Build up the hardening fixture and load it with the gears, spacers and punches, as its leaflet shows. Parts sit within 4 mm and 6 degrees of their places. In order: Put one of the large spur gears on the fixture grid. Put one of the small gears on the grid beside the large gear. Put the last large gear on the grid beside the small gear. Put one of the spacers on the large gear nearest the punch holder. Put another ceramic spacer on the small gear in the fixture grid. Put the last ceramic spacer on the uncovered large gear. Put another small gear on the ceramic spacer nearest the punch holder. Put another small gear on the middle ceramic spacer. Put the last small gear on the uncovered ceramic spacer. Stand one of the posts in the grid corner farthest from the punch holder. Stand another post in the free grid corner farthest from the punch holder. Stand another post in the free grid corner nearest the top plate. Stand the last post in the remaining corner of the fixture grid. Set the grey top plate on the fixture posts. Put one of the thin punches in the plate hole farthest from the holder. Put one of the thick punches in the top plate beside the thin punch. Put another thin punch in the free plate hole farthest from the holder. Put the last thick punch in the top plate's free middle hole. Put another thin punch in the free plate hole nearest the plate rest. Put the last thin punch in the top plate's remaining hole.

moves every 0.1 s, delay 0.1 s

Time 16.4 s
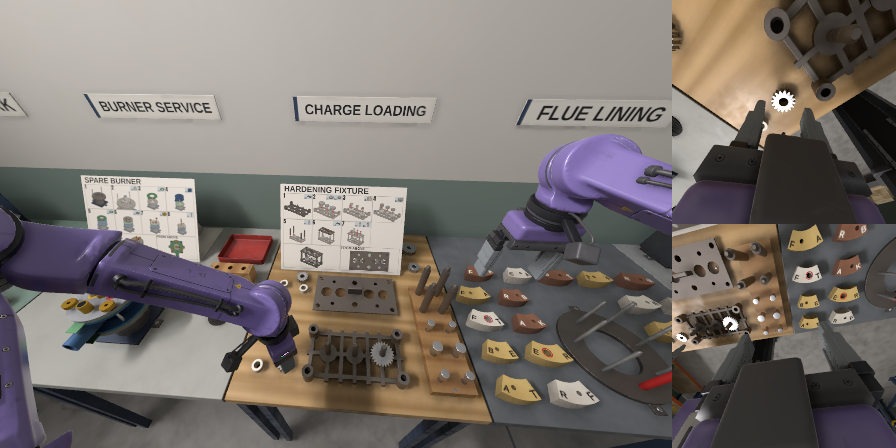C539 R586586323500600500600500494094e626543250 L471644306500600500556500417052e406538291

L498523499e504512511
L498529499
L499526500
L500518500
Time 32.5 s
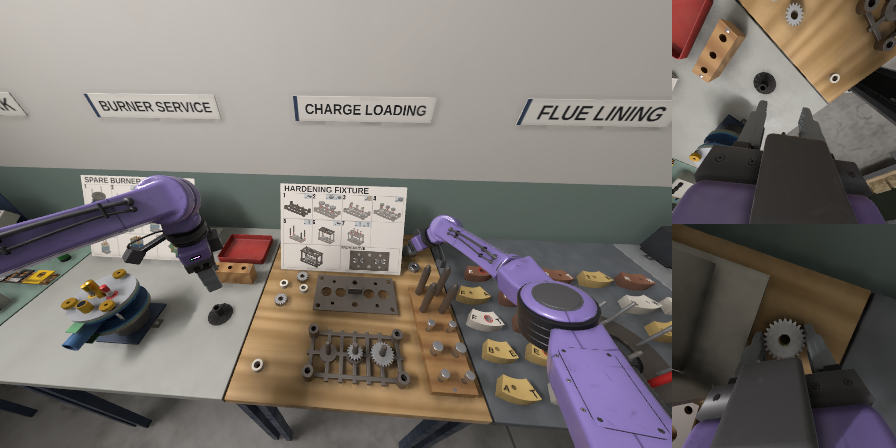C539 R572654404478587544589500545056e591584299 L431605333500600500551500414047e379548267

R500465501
R500461499
R500458497
R500457493
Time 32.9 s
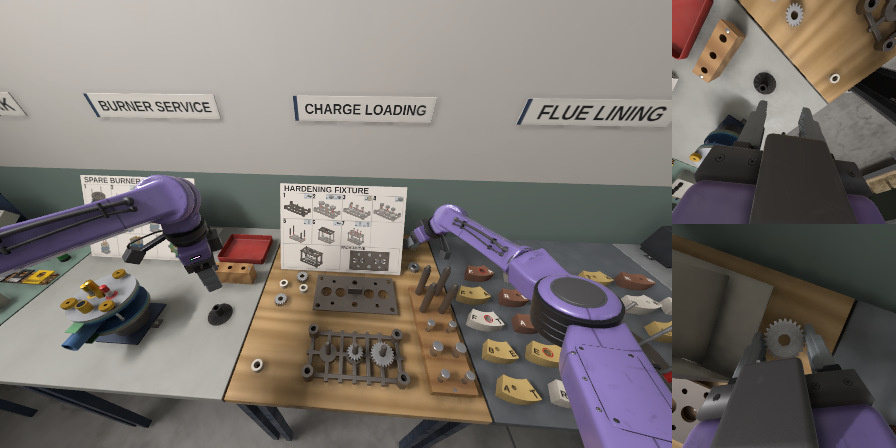C539 R572642404478587545589500545056e593579298 L431605333500600500551500414047e379548267

R500456481500498500500
R499455468500496501500e539471474
R497456454500494501500e546474466
R495460446500492501500
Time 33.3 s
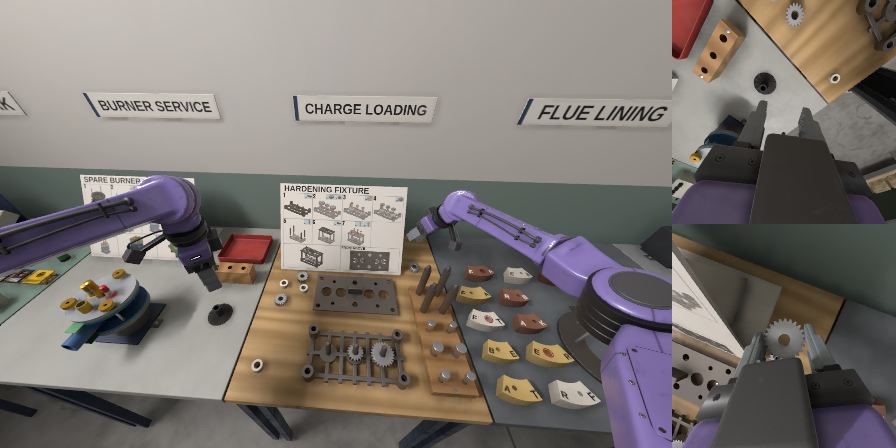C539 R572627396476587544588500547056e603568292 L431605333500600500551500414047e379548266

R490465441500491500500
R486469439499490500500
R481473439499490500500
R478476439499490500500e525494465
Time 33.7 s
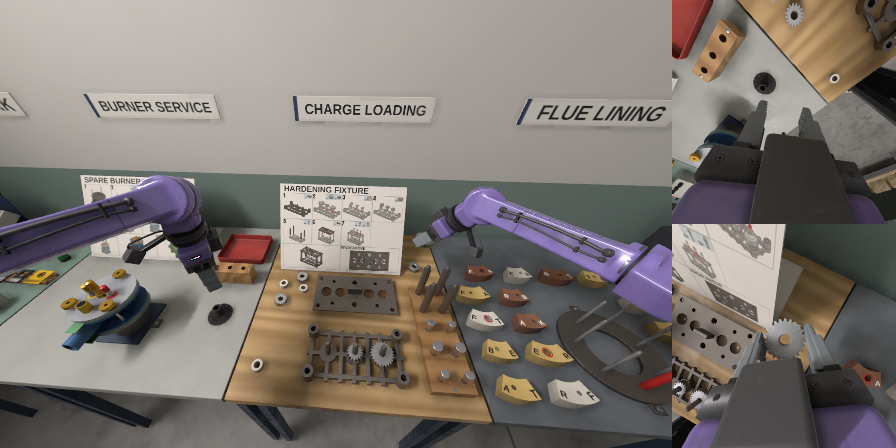C539 R569614376472586542583500556056e617561278 L431605333500600500551500414047e379548267

R474479439499490500500
R470482440499490500500
R465484442499490501500
R461487444500490501500
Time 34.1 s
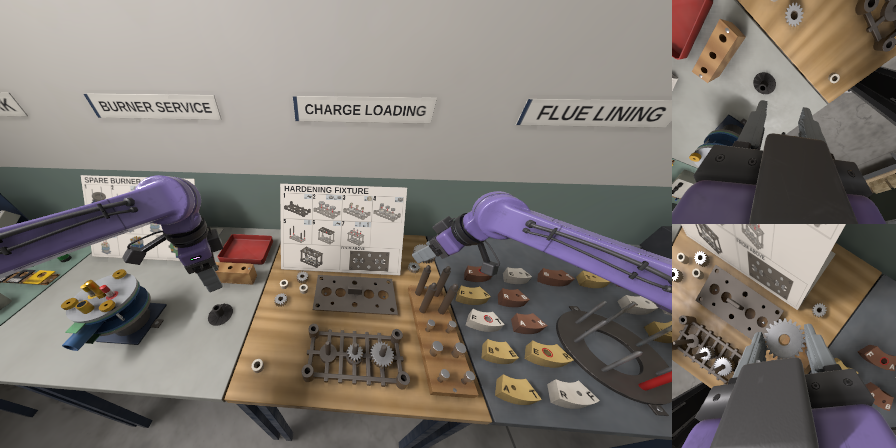C539 R559607355467587538575500566056e625558267 L431605333500600500551500414047e379548267

R457490446500490500500
R454493449500490500500e500496496
R450497452499490500500e496493504
R447500455499490500500e491491512
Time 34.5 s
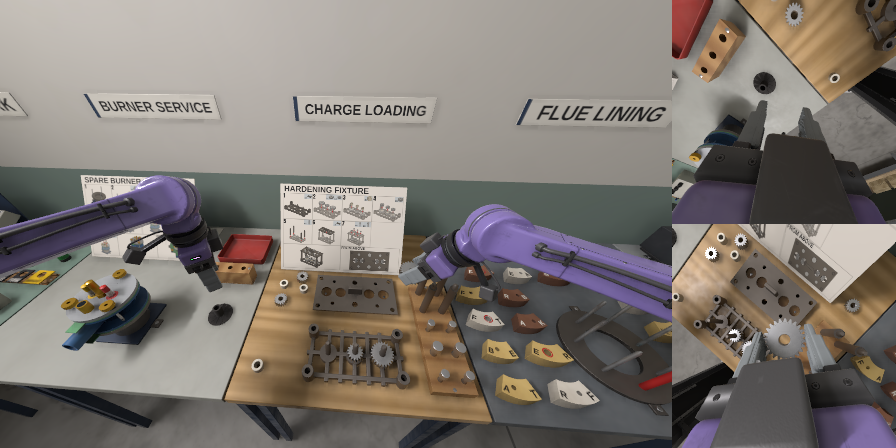C539 R544604336463586534567499574056e628556261 L431605333500600500551500414047e379548267

R444504460499490500500
R442509463500490501500
R441514468500490501500
R441520471500490501500e467488536
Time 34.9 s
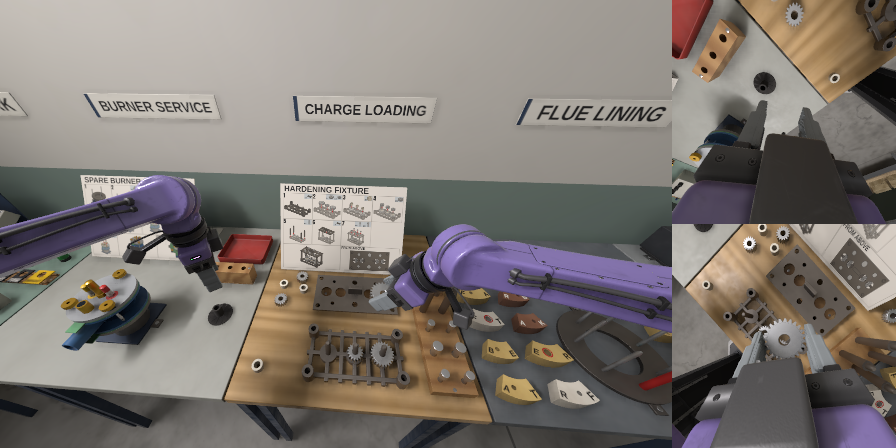C539 R524606322459587529558500581056e623552267 L431605333500600500551500414047e379548267

R442528476500490500500e462493541
R446535481500491501500e459500541
R455543487500492501500e461508538
R465547491500494501500e467515533
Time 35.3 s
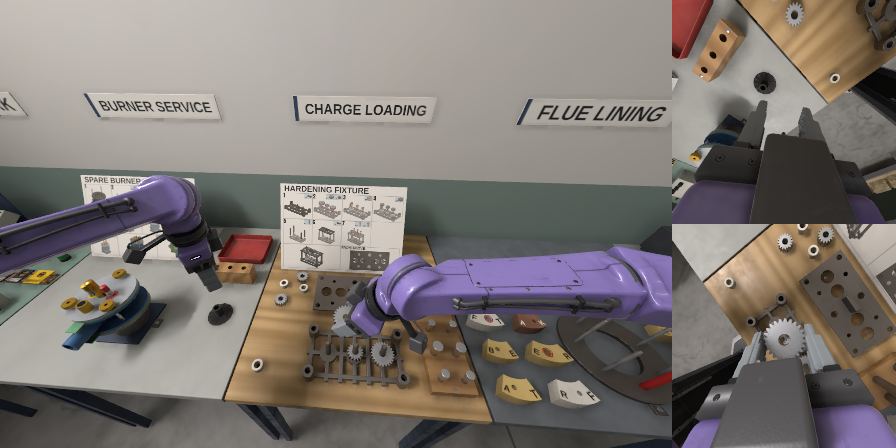C539 R505616314457587524548500588056e610548281 L431605333500600500551500414047e380548267

R478541494500496501500
R489531497
R497518499
R499509499
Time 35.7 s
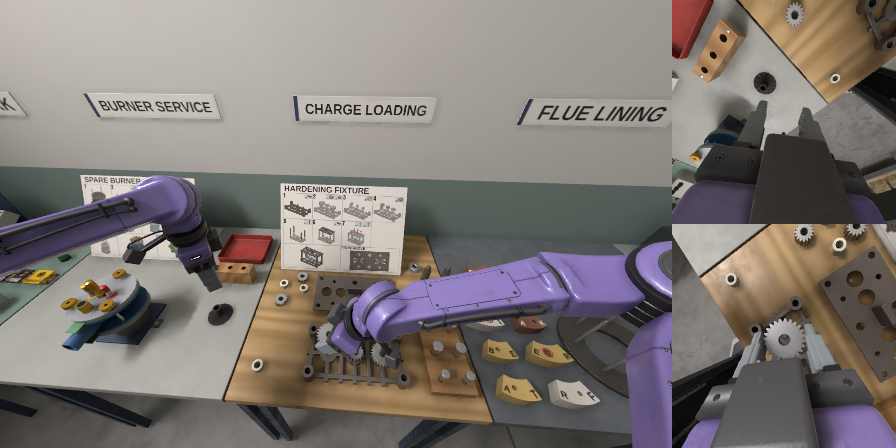C539 R497630312455587522544500590056e601553290 L431605333500600500551500414047e379548267

R500503500
hold
hold
hold
R498506500
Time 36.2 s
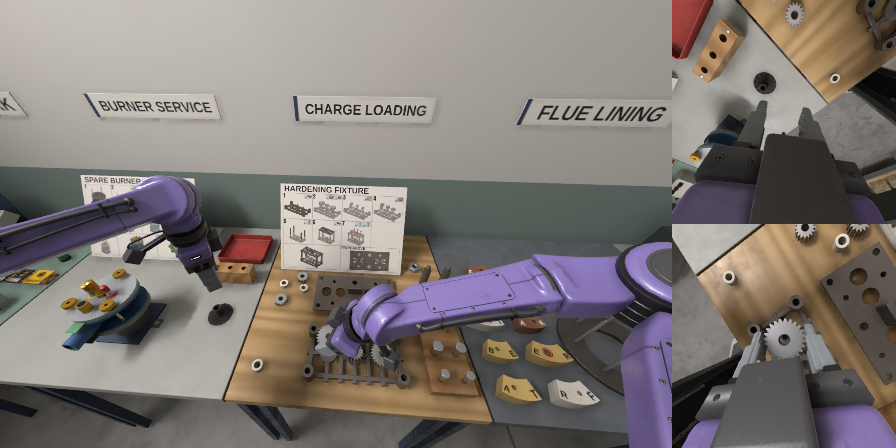C539 R497632312455586522544500590056e600555291 L431605333500600500551500414047e379548267

R497513500
R497518500
R498519500
R500523499e497517506
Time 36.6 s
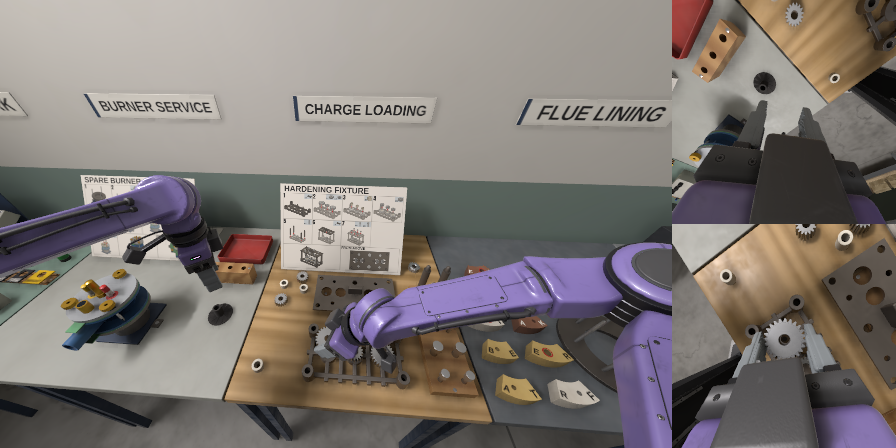C539 R496636312455586522544500590056e598556293 L431605333500600500551500414047e379548267

R501527500e498520506
R500529500e498521506
R500526500
R500517500
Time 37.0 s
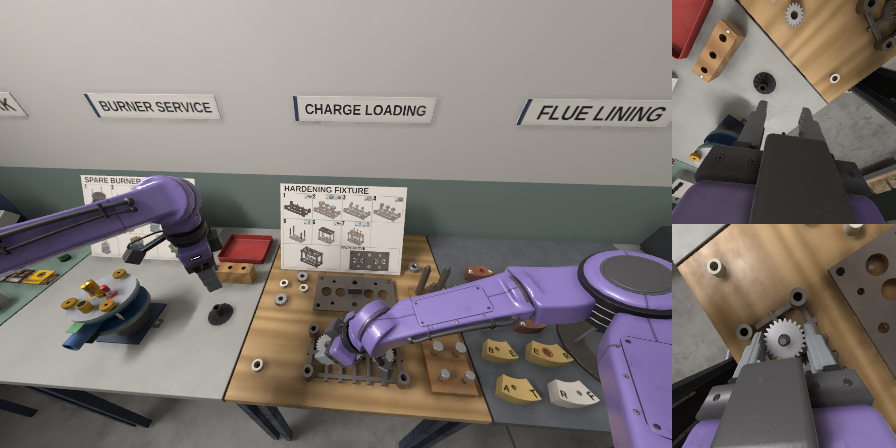C539 R496645312455586522544500590056e597563295 L431605333500600500551500414047e379548267

R500510500
hold
hold
hold
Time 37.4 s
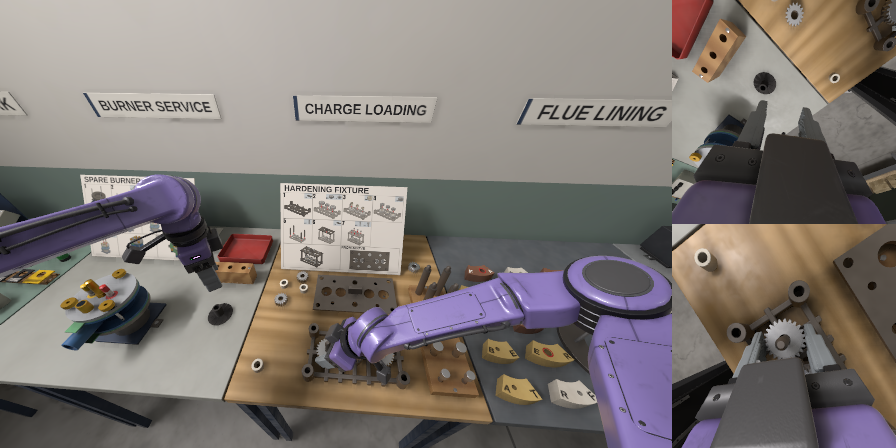C539 R496650312455586522544500590055e596566296 L431604333500600500551500414047e379548267

R501501499
R501503499
R501505499
R500506499
R500499500
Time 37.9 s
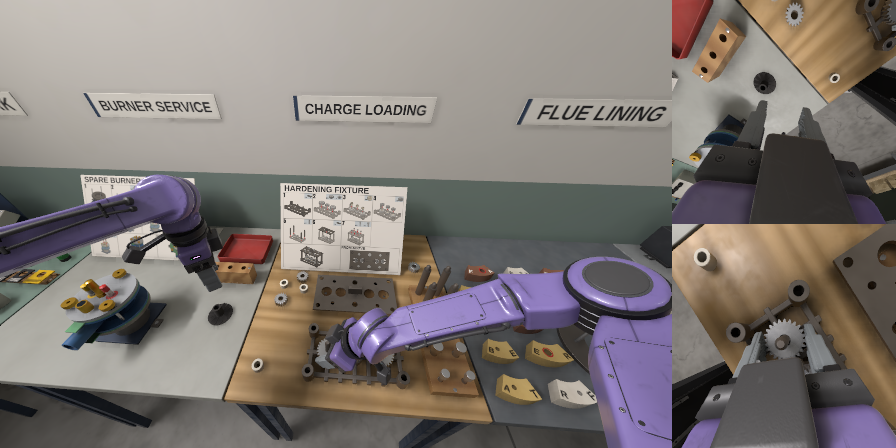C539 R496650312454586523544500590055e597566296 L431604333500600500551500414047e379548267

hold
hold
hold
hold
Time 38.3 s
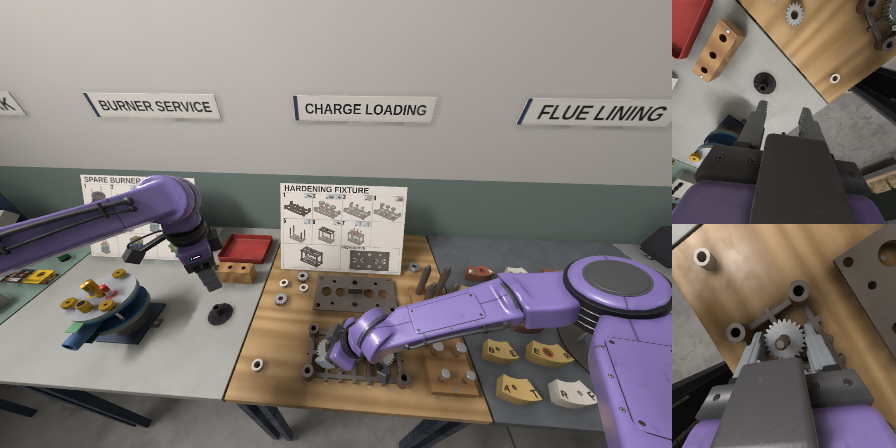C539 R496650312455586522544500590055e596566296 L431604333500600500551500414047e379548267

hold
R500500500500500500510
hold
hold
hold
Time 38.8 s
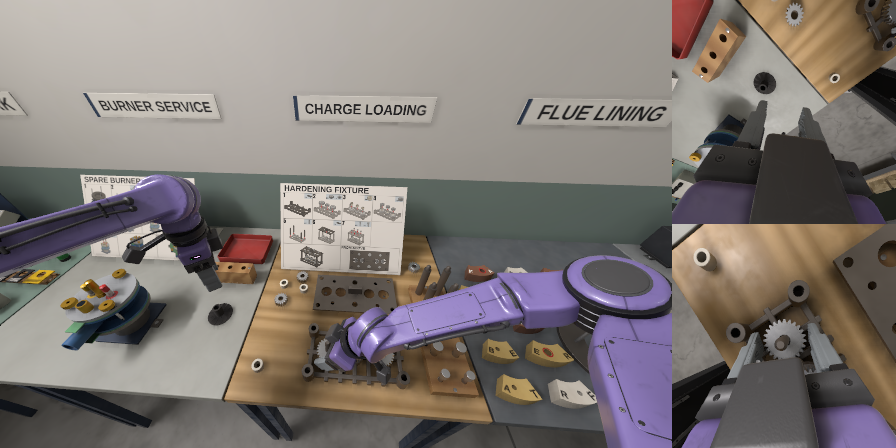C539 R496650312455586522544500590065e596566296 L431604333500600500551500414047e379548267

R500494499 L502499502
R500484499 L505497506500499500500
R500474500 L512502514500496500500
R500468500 L521513523500491500500
R502463500e505478491 L528525531500486500500
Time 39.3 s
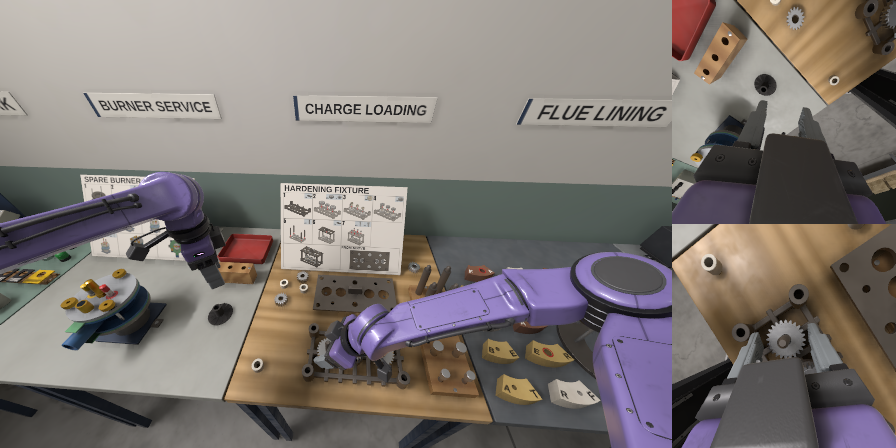C539 R496645312455586522544500590065e597562295 L433604335500600500552500415047e381546269

R503459501500499499500e509475488 L531534536500483500500
R512457502499499498500e515476483 L532540537501481500493
R523456503497500495500e520476478 L532543536501480500500
R537457504496500493500e528480472 L531545535501479500500
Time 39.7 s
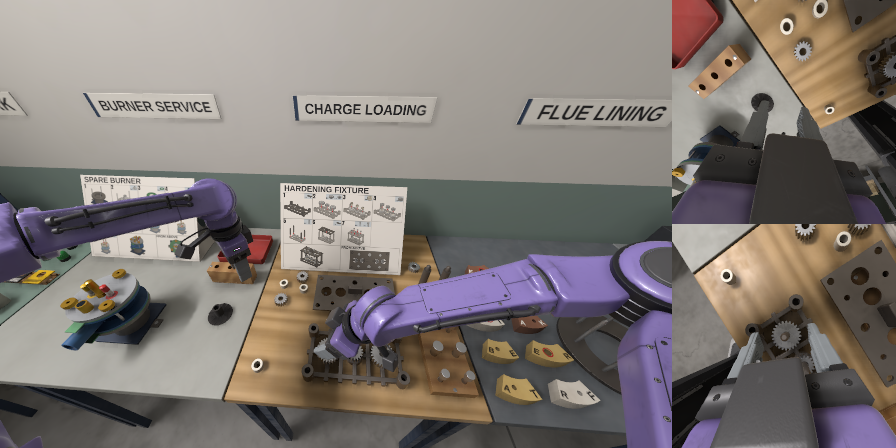C539 R497631312456587522544500590065e600553291 L443615347499600499568500426040e393542283

R547461504495500491500e531486469 L530546534501479499500
R555467505495500490500e533492467 L528546532501481499500
R559473506495500490500 L525545528502483499500
R561478507495500490500 L519539522502487500500
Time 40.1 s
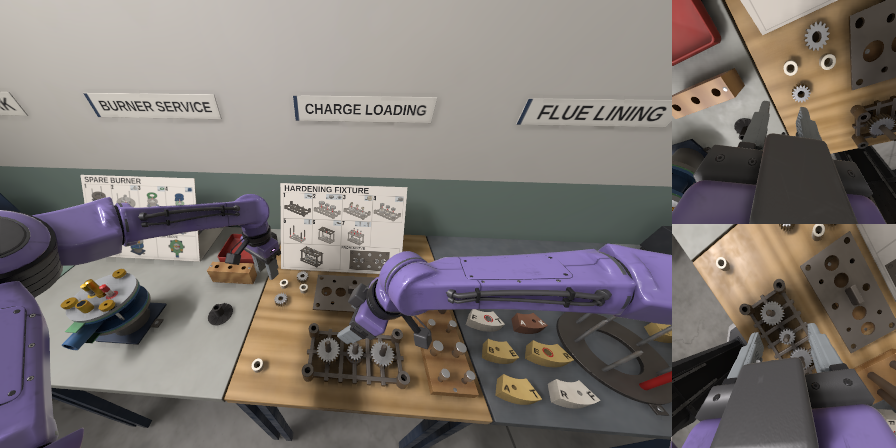C539 R513617314464592518544500590065e610548280 L454631359500600499584499445040e407547297

R563481507494500489500 L512529514501491500500
R564484507494500489500e523505471 L506518507
R565486507494500489500e521508473 L501509503
R565489507495500489500 L500505501
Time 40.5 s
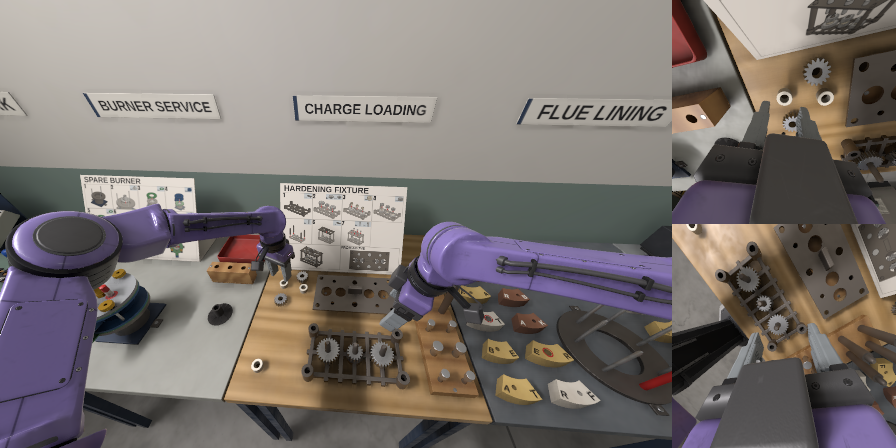C539 R535609317476596512544500590065e620548268 L459643365500600499590500456040e415552303

R567491508495500489500
R567493508495500489500
R567495508495500489500
R565496508495500489500e510510485
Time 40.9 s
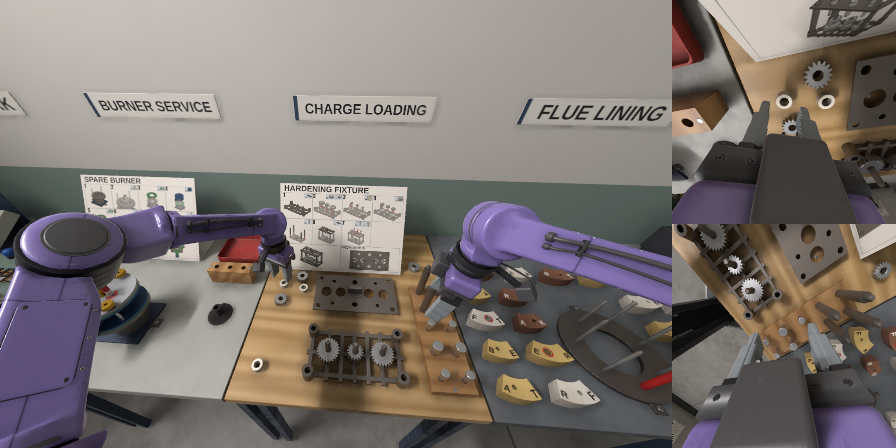C539 R558605319487599506544500590065e627551259 L459644365500600499590500457040e415553304

R563498507495500490500
R553499506
R539500505498501495500
R524500503
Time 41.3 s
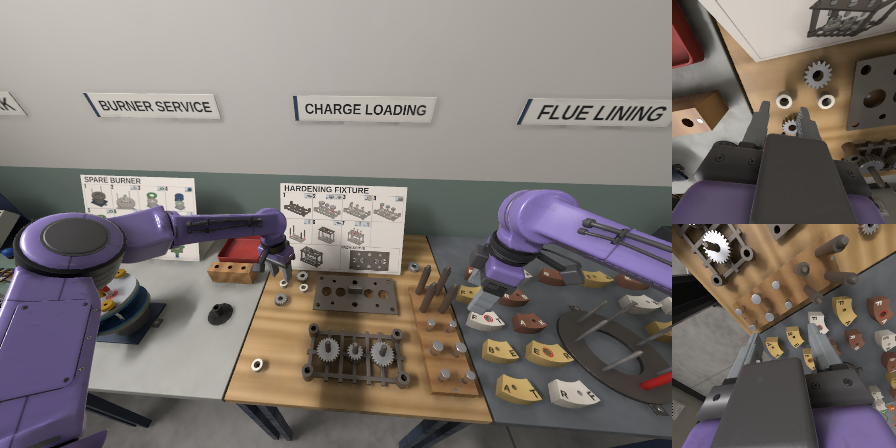C539 R579604322498600501544501590065e630555254 L459644365500600500590500457040e415553304

R513501502
hold
hold
R501500500
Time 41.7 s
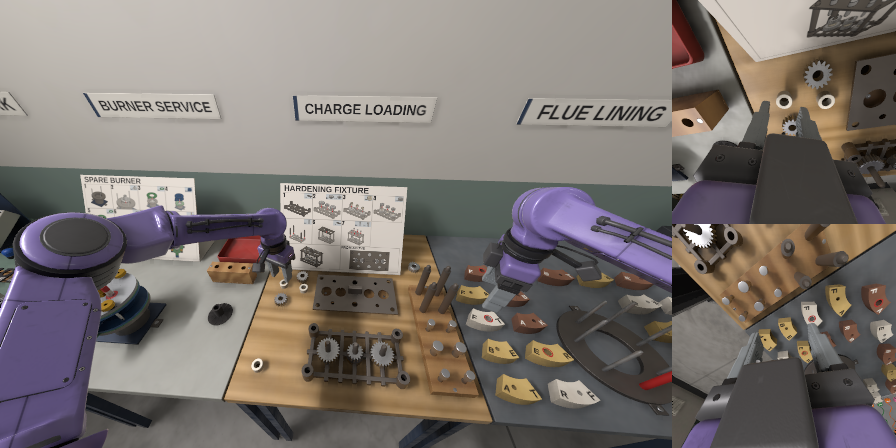C539 R586604323500600500544500590065e631556252 L459644365500600500590500457040e415553304

hold
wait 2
L500511500e499507502
L501521500501500500500e500512504
L501528500
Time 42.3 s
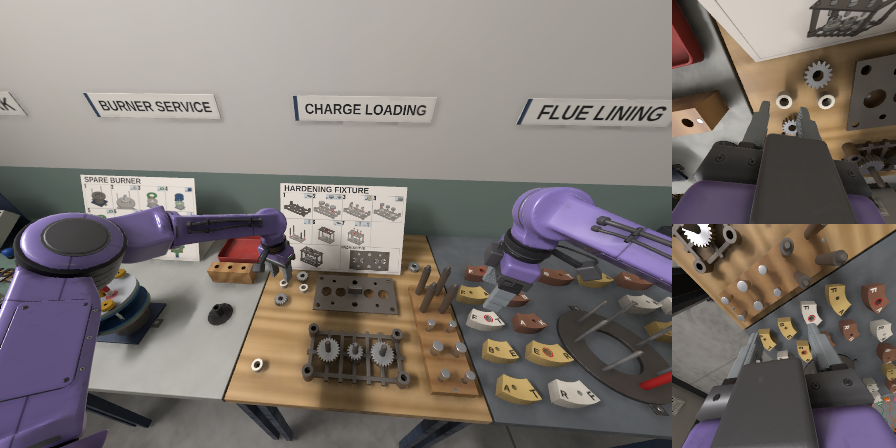C539 R586604323500600500544500590065e631556252 L459645365500600500590500457040e415553304

L501526500
L500518500
L499510500
L499504500
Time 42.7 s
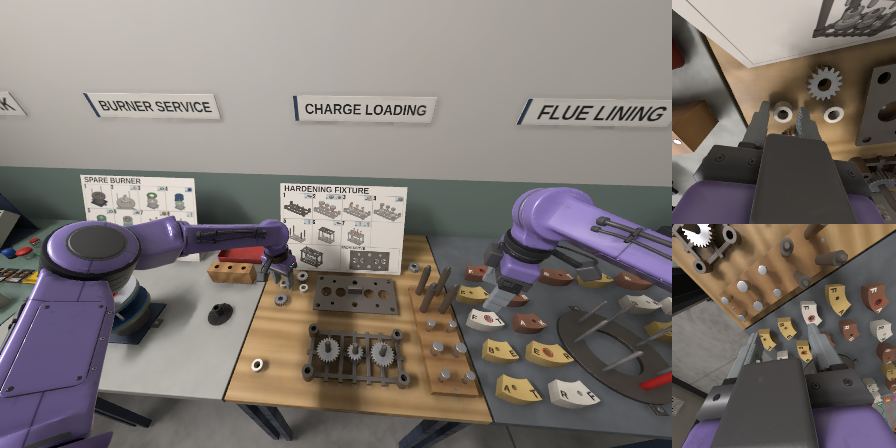C539 R586604323500600500544500590065e631556252 L460654365500600500590500457040e416558306

hold
hold
L500500500500500500460
hold
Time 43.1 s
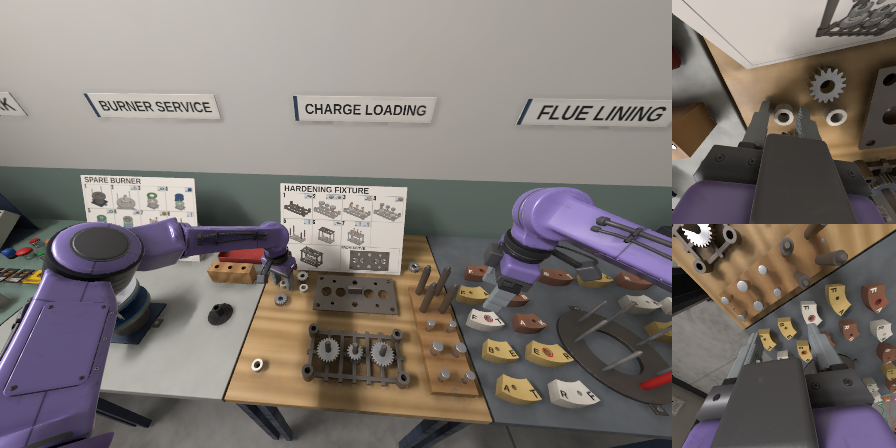C539 R586604323500600500544500590065e631556252 L459655365500600500590500457040e416559306

hold
hold
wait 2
L503493497
L508486493
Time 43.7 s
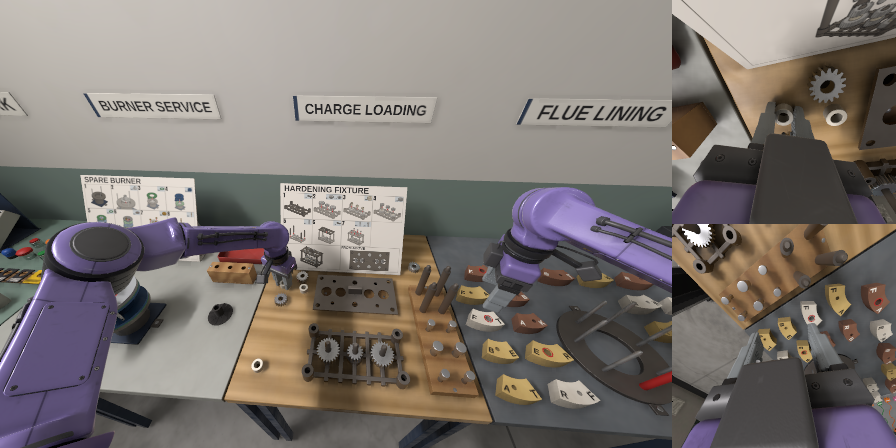C539 R586604323500600500544500590065e631556252 L459655365500600500590500457026e416559306

L520479485
L531476475e506480496
L541476468e510478496
L546477464e514478496
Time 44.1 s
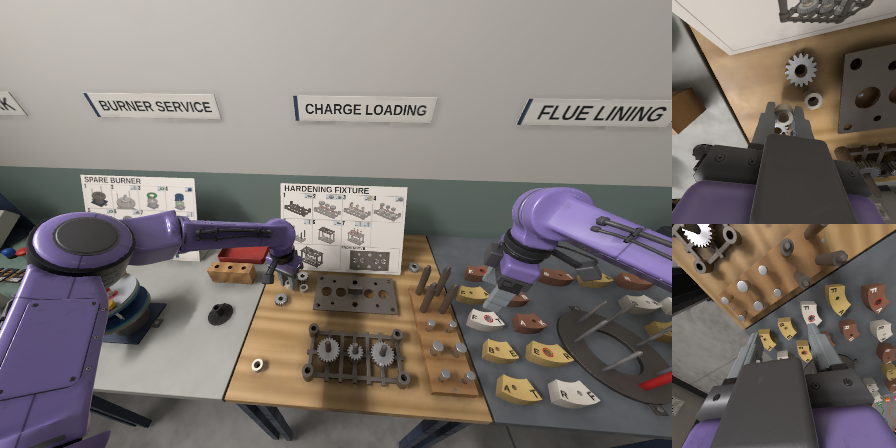C539 R586604323500600500544500590065e631556252 L467648359500600501590500457026e417553305

L548480463
L549481463
L549483462
L548484462e526483497
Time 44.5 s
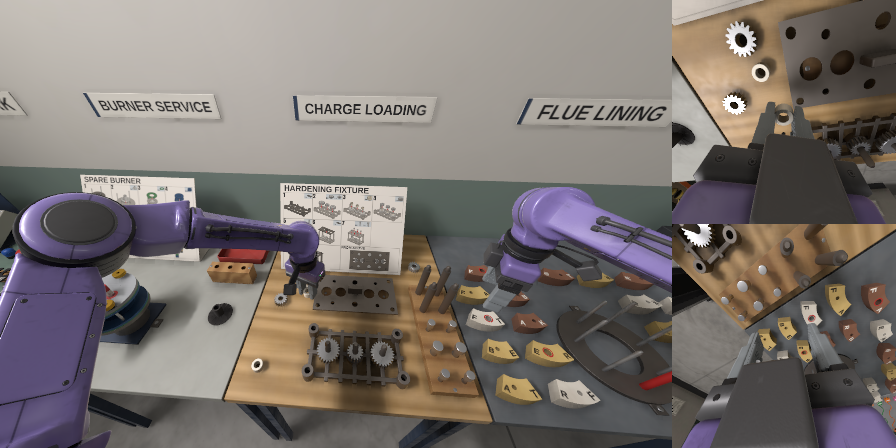C539 R586604323500600500544500590065e631556252 L484640346500600501590501457026e424545303

L548485461e527485497
L549486461e530487497
L549487462
L549488461
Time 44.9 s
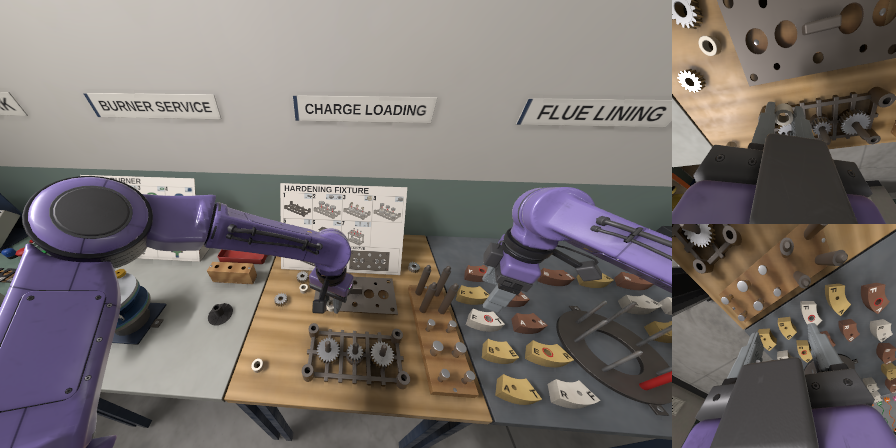C539 R586604323500600500544500590065e631556252 L502635332500600501590501457026e434539302

L550489461
L550491461e537493493
L547494464
L541498468
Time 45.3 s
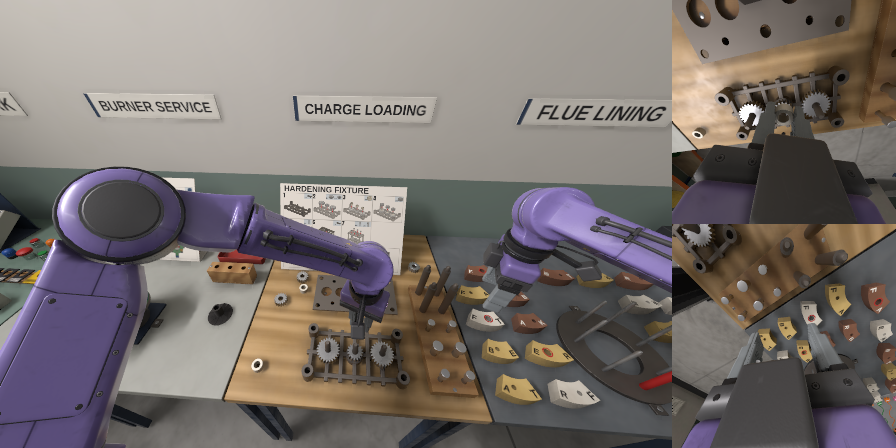C539 R586604323500600500544500590065e631556252 L517632320499600501590501457026e448534299

L530502476
L520505484
L510505492
L504504497
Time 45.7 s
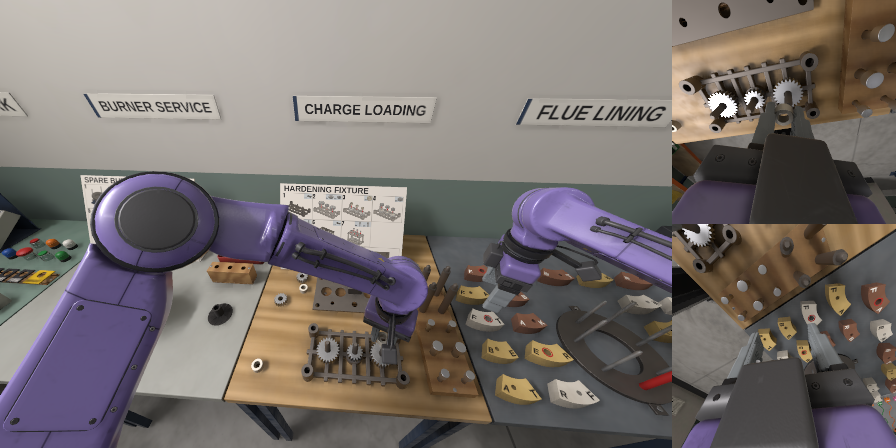C539 R586604323500600500544500590065e631556252 L530632310500600500590501457026e458534297

L500502500
hold
hold
hold
L501508500
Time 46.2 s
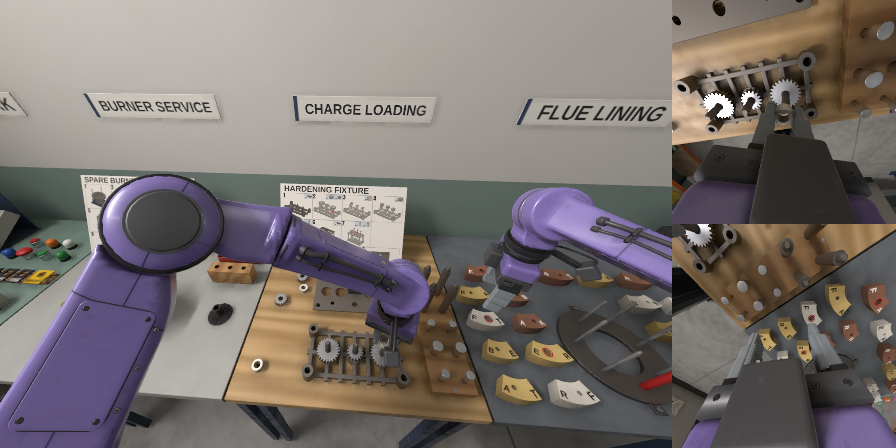C539 R586604323500600500544500590065e631556252 L531633310500600500590500457026e460535297

L502516500
L502522500e506513506
L501523500
L500525500
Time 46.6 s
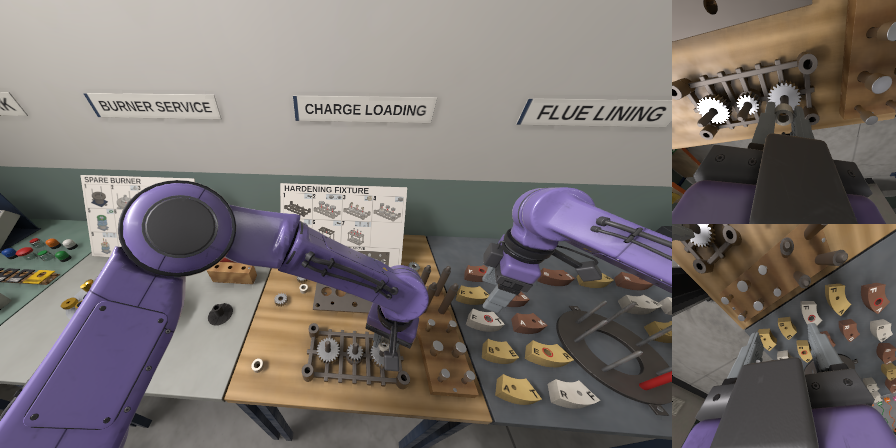C539 R586604323500600500544500590065e631556252 L531638310500600500590500457026e461537298

L499525500
L499520500
L500512500
L500506500
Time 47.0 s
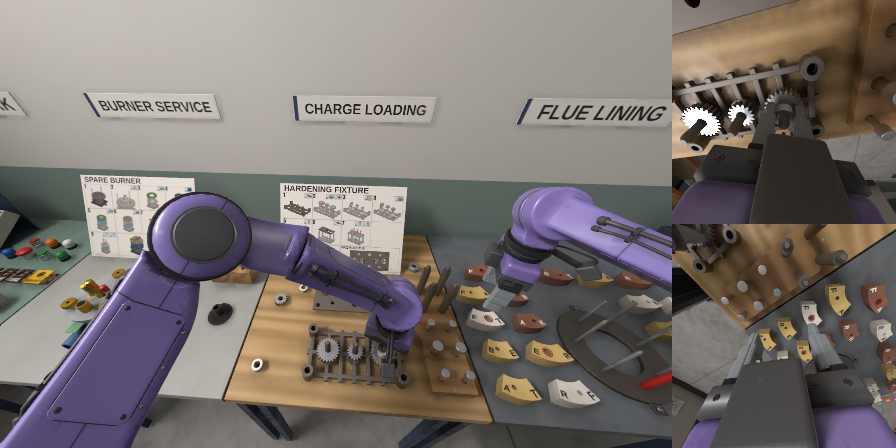C539 R586604323500600500544500590065e631556252 L531646310500600500590500457025e464541300

hold
hold
L500500500500500500510
hold
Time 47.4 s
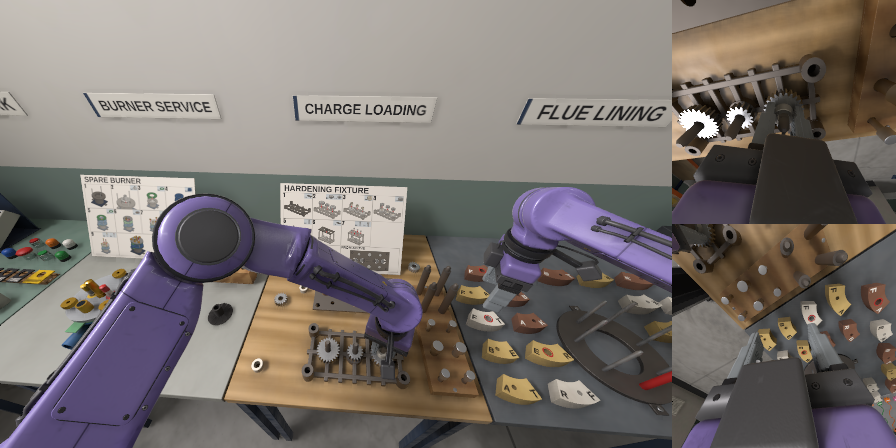C539 R586604323500600500544500590065e631556252 L531647310500600500590500457026e465542300

hold
hold
L499498500
L499489500
L500478500
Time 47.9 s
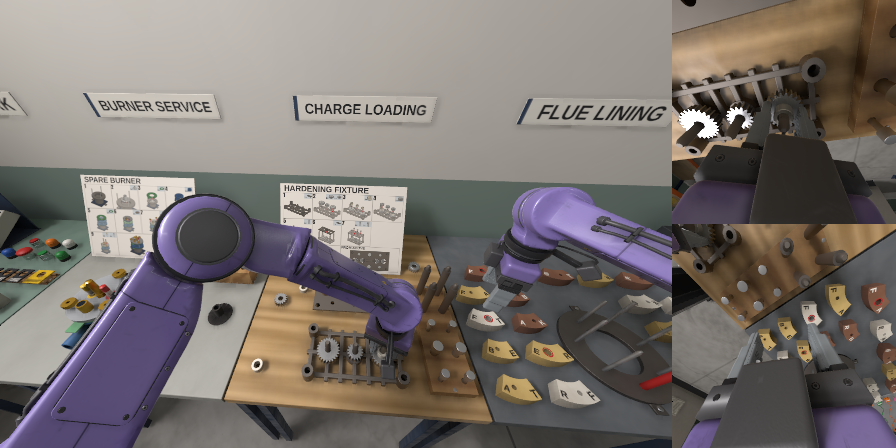C539 R586604323500600500544500590065e631556252 L531647310500600500590500457035e465542300

L500471500
L499470501e488488497
L492475506
L483481515500498500500
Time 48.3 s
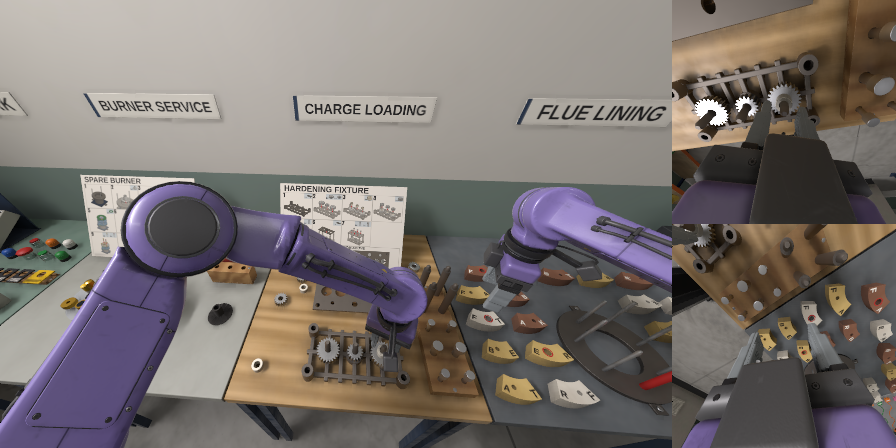C539 R586604323500600500544500590065e631556252 L531637310500600501590500457035e462537298

L471488527500495500500
L461492536499492500500
L454496542499491500500e463501507
L452500544500490500504e463504507
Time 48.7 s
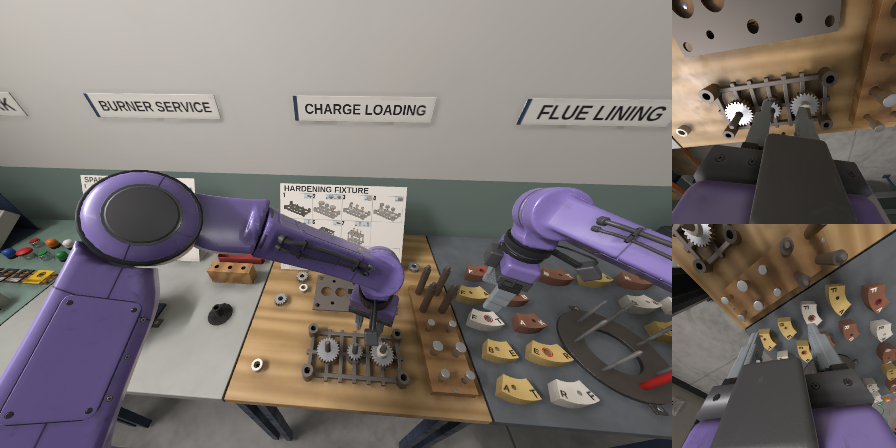C539 R586604323500600500544500590065e631556252 L520633320500600500593500463035e452535299

L451503544500489500500e465506506
L452505544500489500500e468508505
L452506543500489500500e471510505
L452507544500490501500e474512505
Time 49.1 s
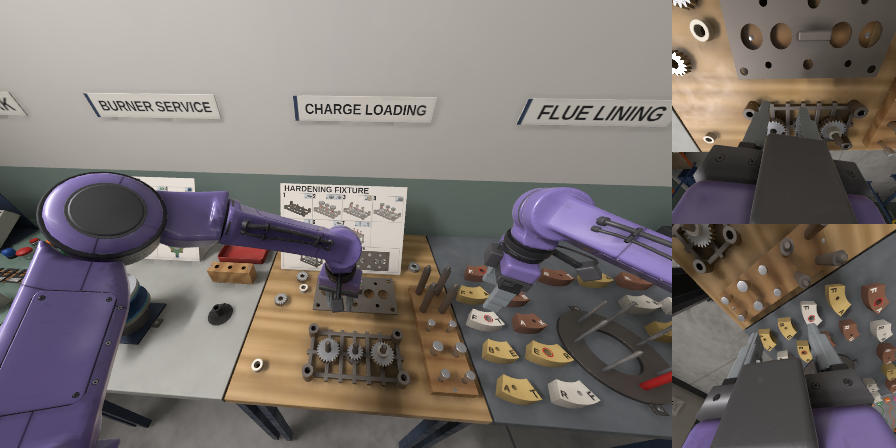C539 R586604323500600500544500590065e631556252 L503634336501600500597499475039e440537301

L452509544500490501500e477513505
L453512543500490501500e480515505
L456515540501490500500e483517506
L461516536501492500500e486518506
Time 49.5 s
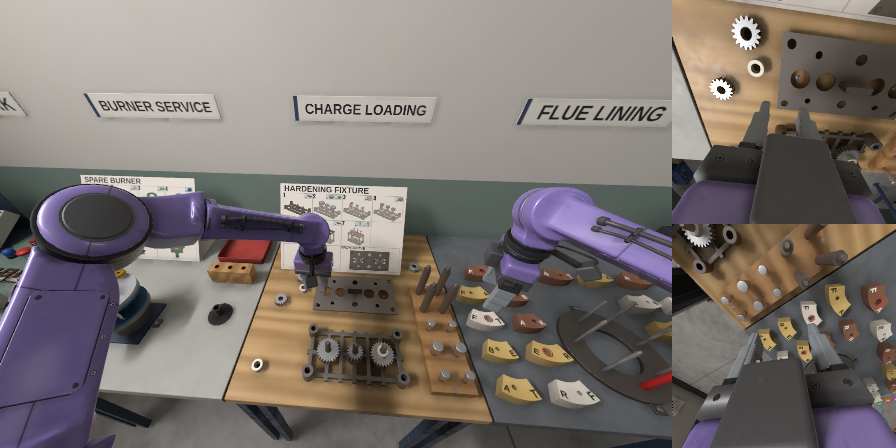C539 R586604323500600500544500590065e631556252 L486637351500600499599500488039e431542303

L471515526501495500500
L482513516
L492509507
L498505503500499500500
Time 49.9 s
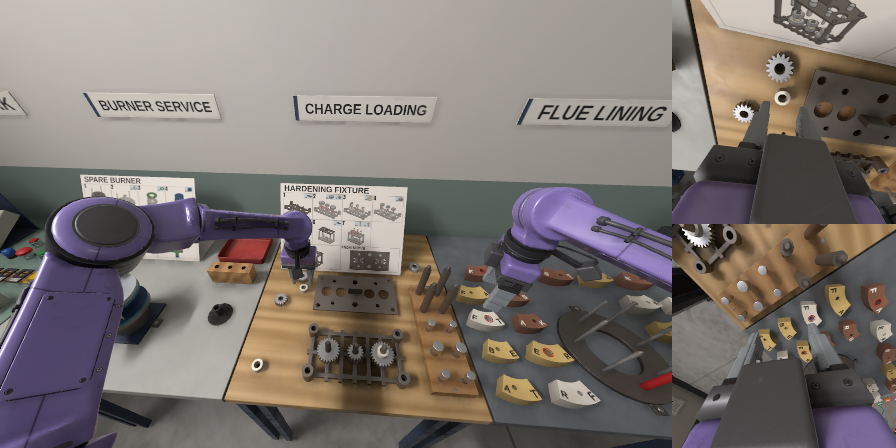C539 R586604323500600500544500590065e631556252 L476643360501600500600499493039e427547305

L500502501
hold
hold
L500511499501500501500
L501522499
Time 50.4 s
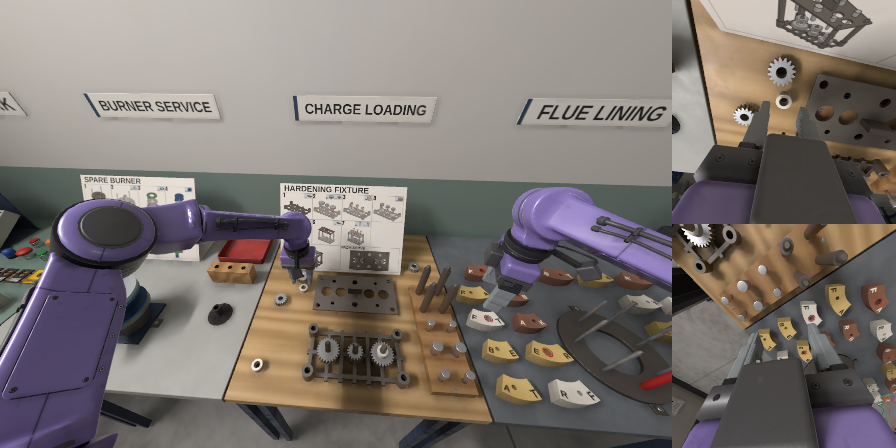C539 R586604323500600500544500590065e631556252 L476644361501600500600499494039e427549306

L501529499
L501526500
L499519500
L499511500
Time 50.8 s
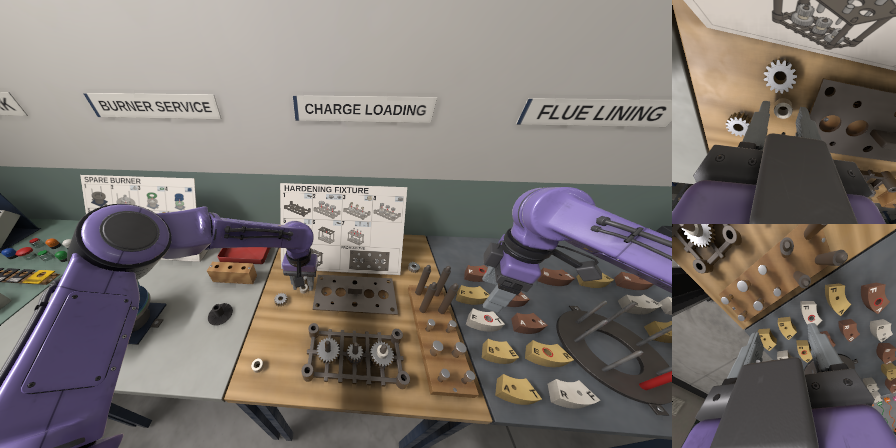C539 R586604323500600500544500590065e631556252 L476652360500600500600500494039e429552307

hold
hold
hold
L500500500500500500460
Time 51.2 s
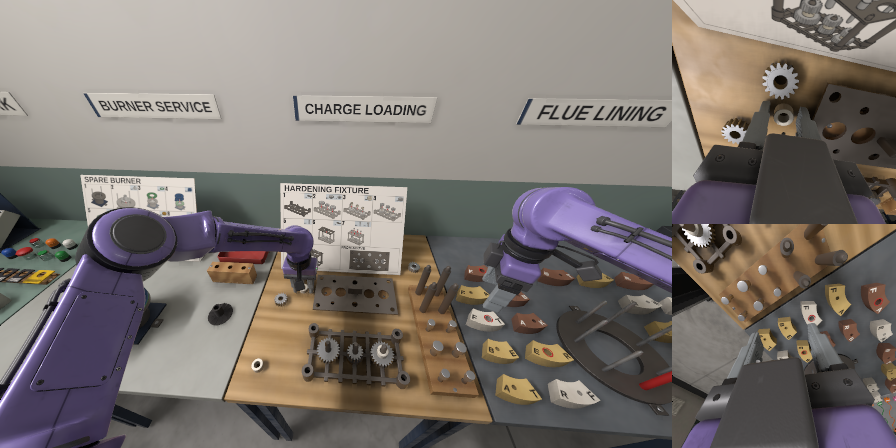C539 R586604323500600500544500590065e631556252 L476655361500600500600500494039e430554308

hold
hold
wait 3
L502492497e497496498
L506484492e496490496
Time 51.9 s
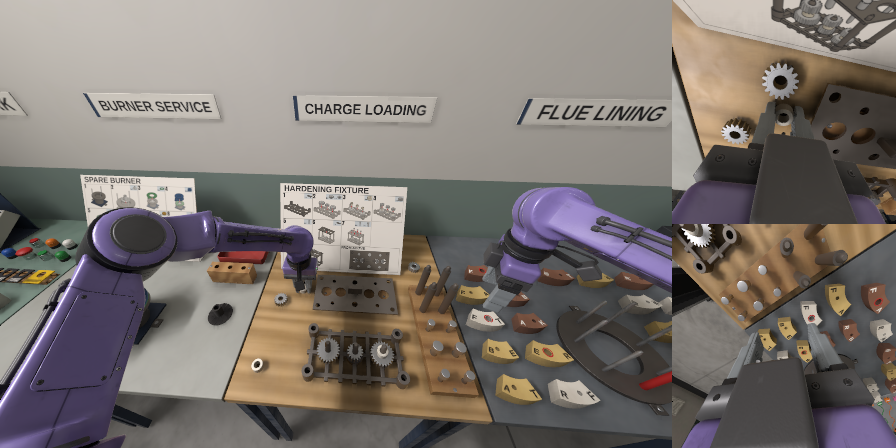C539 R586604323500600500544500590065e631556252 L476655361500600500600500494025e430554308

L514475482
L522472471
L529471462
L533473457
